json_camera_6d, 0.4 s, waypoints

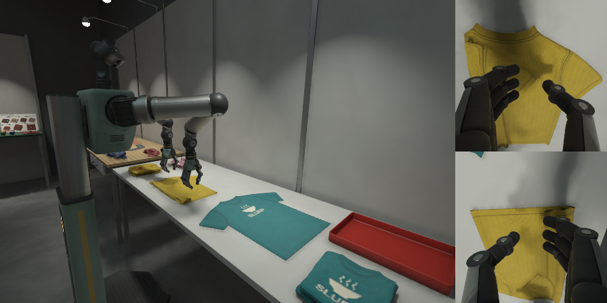R -190 177 1208, 4 97 26, -74 20 -64, 35, tips 0 -27 144, 23 26 147, 0 25 146, -23 25 146. L -386 117 1477, 3 96 26, 75 -20 64, 35, tips 0 27 145, 23 -26 146, 0 -26 147, -23 -26 146. Base. Camera 533, 1 -98 -22
{"right": {"position": [-0.190, 0.177, 1.208], "rotation": [0.670, 0.167, -0.724, -0.742, 0.199, -0.640], "gripper": 0.035, "thumb": [0.000, -0.027, 0.144], "index": [0.023, 0.026, 0.147], "middle": [0.000, 0.025, 0.146], "ring": [-0.023, 0.025, 0.146]}, "left": {"position": [-0.386, 0.117, 1.477], "rotation": [-0.665, -0.176, 0.726, 0.746, -0.196, 0.636], "gripper": 0.035, "thumb": [0.000, 0.027, 0.145], "index": [0.023, -0.026, 0.146], "middle": [0.000, -0.026, 0.147], "ring": [-0.023, -0.026, 0.146]}, "base": [0.000, 0.000, 0.000]}

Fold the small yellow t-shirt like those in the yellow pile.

{"right": {"position": [-0.115, 0.187, 1.279], "rotation": [0.670, 0.178, -0.721, -0.742, 0.136, -0.656], "gripper": 0.036, "thumb": [0.000, -0.027, 0.145], "index": [0.023, 0.027, 0.147], "middle": [0.000, 0.026, 0.147], "ring": [-0.023, 0.026, 0.147]}, "left": {"position": [-0.257, 0.126, 1.551], "rotation": [-0.666, -0.174, 0.726, 0.746, -0.127, 0.654], "gripper": 0.036, "thumb": [0.000, 0.028, 0.146], "index": [0.023, -0.025, 0.146], "middle": [0.000, -0.027, 0.147], "ring": [-0.023, -0.025, 0.146]}, "base": [0.000, 0.000, 0.000]}
